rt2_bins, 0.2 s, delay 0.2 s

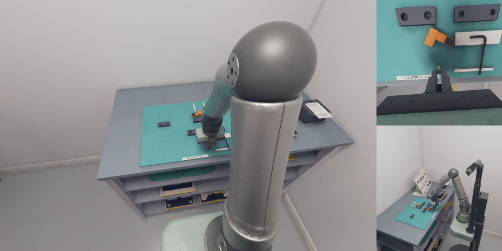R 400 -12 43, 0 0 -100, 4 -100 0, 9. Base. Head -9 49. Camera 10 138 660, 65 -10 -75, -15 -99 0

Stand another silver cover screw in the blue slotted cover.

0 128 128 128 128 128 128 255 128 128 128 128 128
